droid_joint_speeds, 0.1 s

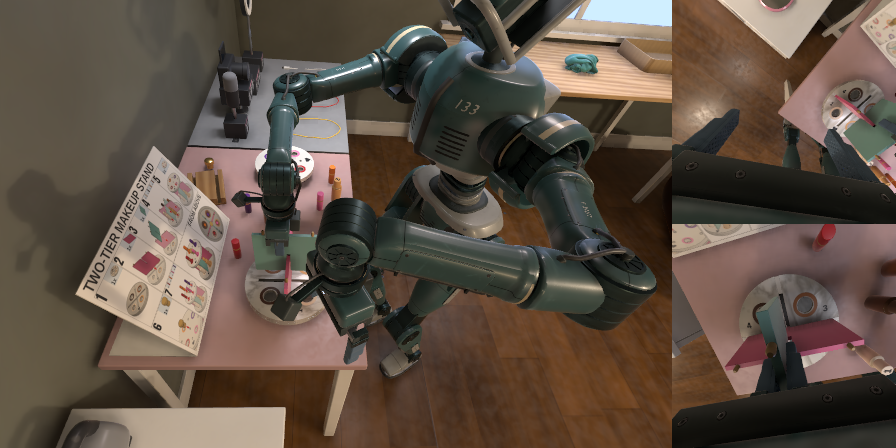R joints 80 10 -87 76 -101 88 91, 497 6 166, 2 1 -100, -43 -90 -1, 8. L joints 107 49 -98 85 -79 96 -144, 513 289 324, 0 0 -100, 0 -100 0, 110. Torso joints 443. Base. Camera 664 507 836, -35 -57 -74, -89 45 8

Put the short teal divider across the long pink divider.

[-0.03, -0.02, -0.04, -0.02, -0.05, -0.02, 0.09, 1.00, 0.00, 0.01, 0.00, 0.01, 0.00, 0.00, 0.00, 0.00, -0.001, 0.000, 0.000, 0.00]
